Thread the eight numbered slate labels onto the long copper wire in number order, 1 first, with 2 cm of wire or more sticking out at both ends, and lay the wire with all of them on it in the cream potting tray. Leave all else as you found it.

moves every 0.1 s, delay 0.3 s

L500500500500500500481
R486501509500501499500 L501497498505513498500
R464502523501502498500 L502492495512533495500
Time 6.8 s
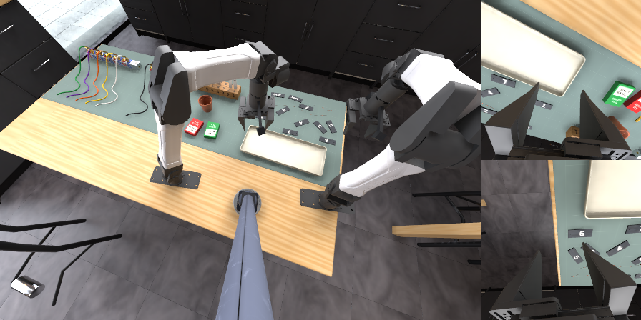C566 R613636337499600499401499514075 L516636342499600499401500515075

R444504534501503498500 L503487492518550493500
R435505539502503497500 L503484490521558492500
R432507538502504497500 L504484491523560493500
R431508537502504498500 L504485492525560495500
R430510536501504498500 L504487492528558497500
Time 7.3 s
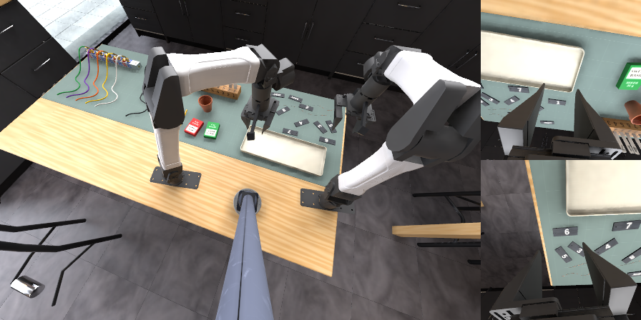C566 R601637344500600500401500516075 L517634340507599511414500551056

R431512535501504498500 L504489491531557497500
R431514534501504498500 L504491491533556498500
R431515533501504498500 L505492490535555499500
R431517532501503498500 L505494490538553500500
R432519531501503498500 L505496489540550501500
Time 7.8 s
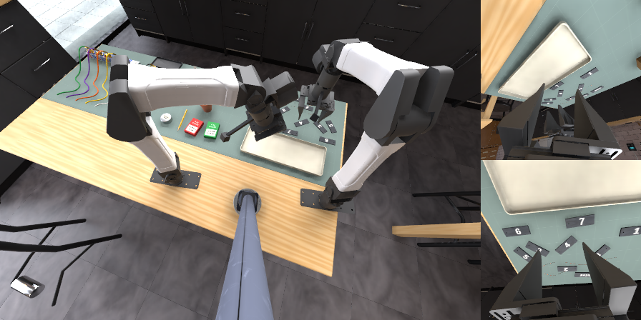C566 R572640358502600501402502522075 L519629337533589531482473595056

R435520529501503499500 L504498489538544501500
R440519526500503499500 L503499490534536500500
R451519521501503499500 L502499493528527500500
R464519516501502499500 L501499495521519500500
R478522509 L500499496514512500500
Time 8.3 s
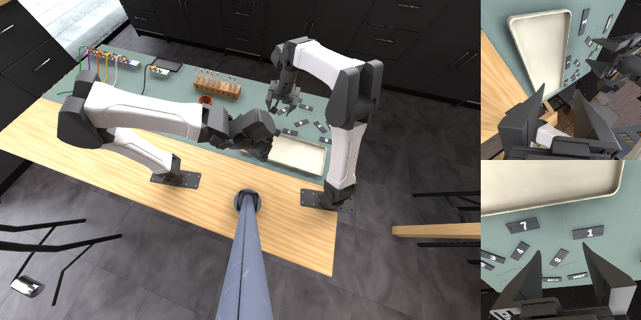C566 R543647371503600504404502527075 L522627332559570540544430556056

R490526503499500498500 L500499497509508499500
R497524500498500498500
R499518500
R499513499 L499499500502501500500
hold
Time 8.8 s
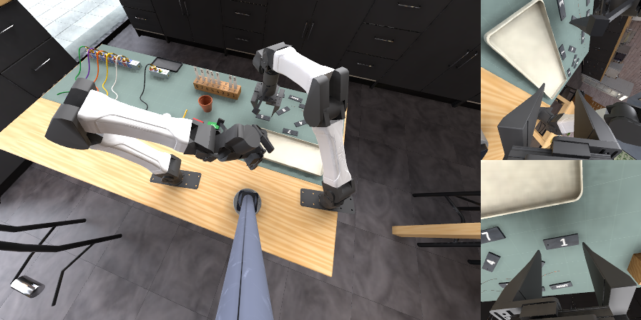C566 R531655377504600504404502529075 L523627330569560540554420525056

L499500499
hold
hold
R502512499499501499500
R505516501
R505517501500500500500
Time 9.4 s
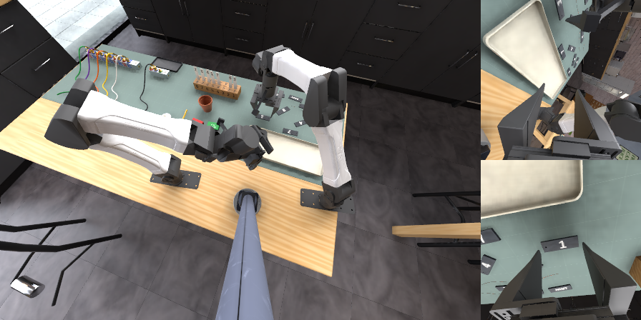C566 R531656377503600505404502529075 L523627330569560540555420524056

R504514502
R504510502
hold
hold
R504506502501500499487
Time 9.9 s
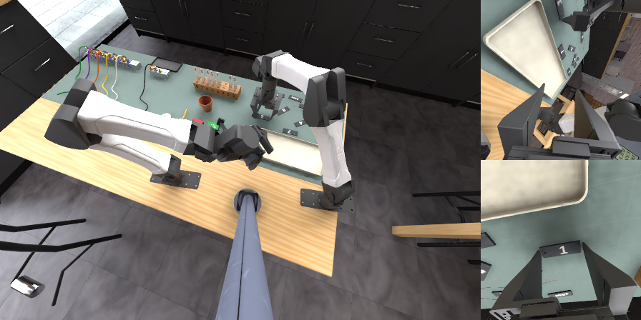C566 R531660377503600504404501529075 L523627330569560540555420524056

hold
hold
hold
hold
hold
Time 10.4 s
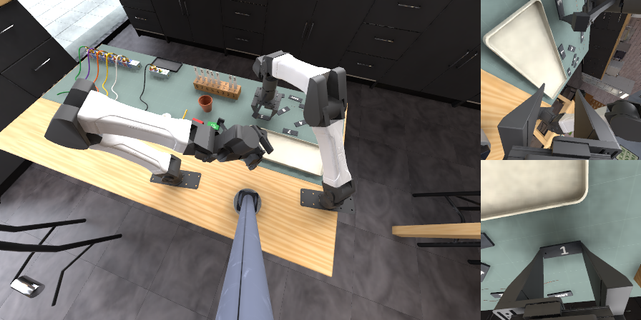C566 R531660377502600505404501529069 L523627330569560540555420524056

R503501501500500499490
R502482501499498499500
R501465500498493500500
R501463502499478501500
R503476501498461502500
R507492499497445501500
R508500498497436501500
R509498497498432502500
R509495498498431502500
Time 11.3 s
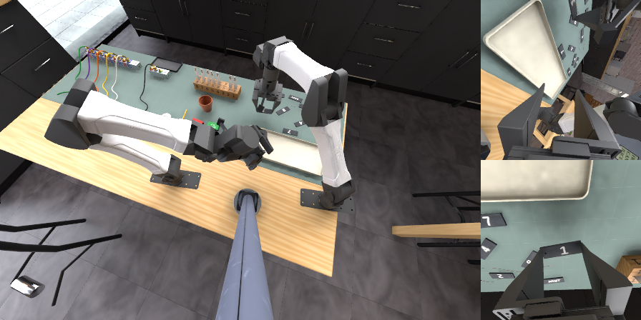C566 R532649377500600503400501499069 L523627330569560540555420524056

R509495500499431503500
R508494502501431504500
R509493504502431505500
R511493504503433506500
R510496503503440506500
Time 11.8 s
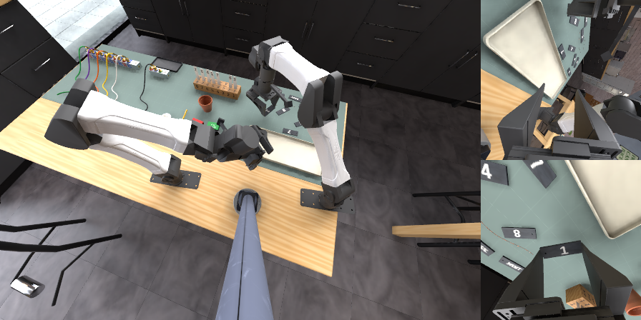C566 R537650377498600498446497416069 L523627330569560540555420524056

R508501500502449505500
R506508501501466503500
R505515501501480502500
R504520500500492501500
R503521499500497501500
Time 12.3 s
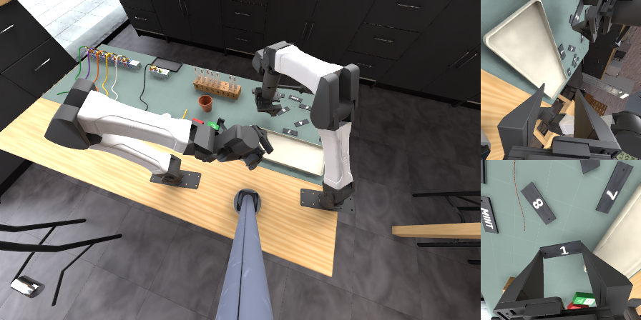C566 R541650378493600496533498405069 L523627330569560540555420524056

R501516500500499501500
R500512501
R501511500499500500500
R501513499
R502514498
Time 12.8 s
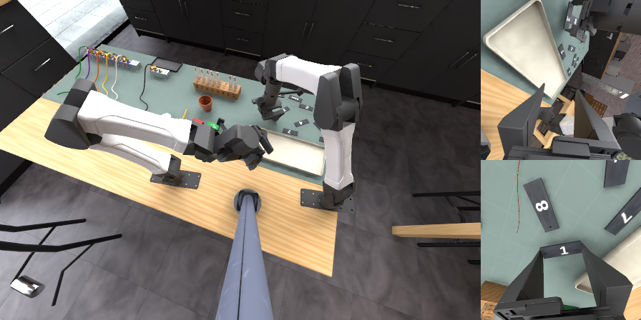C566 R543658378494600494543498410069 L523627330569560540555420524056

R502515498
hold
hold
R502508499498500500510
hold
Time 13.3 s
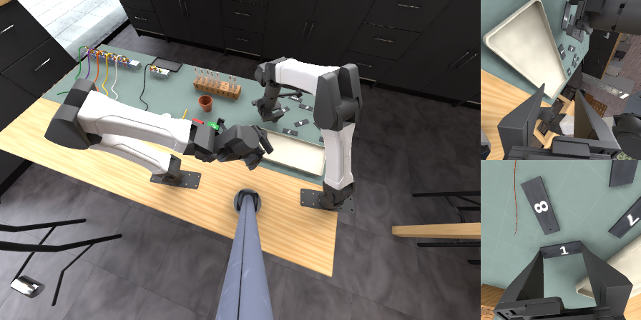C566 R542661378494600495543498410069 L523627330569560540555420524056

hold
R501498500500500500500
R500482502501500501500
R507475504501510500500
R517476507500525498500
R528482510500542497500
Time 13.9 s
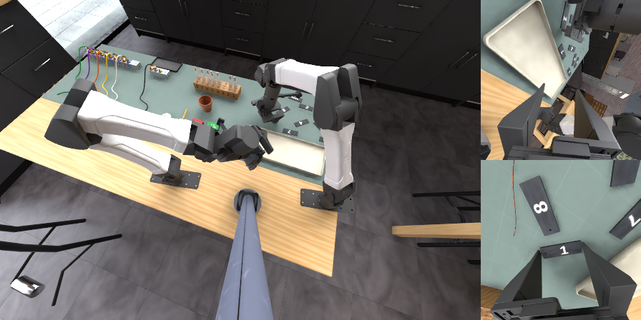C566 R542661378494600495543498410075 L523627330569560540555420524056

R537490513500555496500
R542498514500563496500
R544503513499566496500
R544504513499567496500
R544503513499566497500
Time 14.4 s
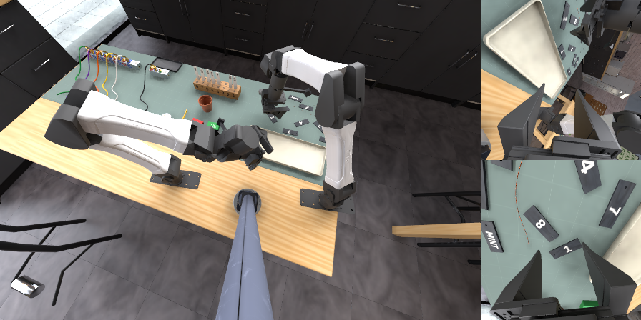C566 R552653382494600498495498400075 L523627330569560540555420524056

R544502513500566497500
R545502513500566498500
R545503513501566498500
R544504513501565498500
R539505512501557498500
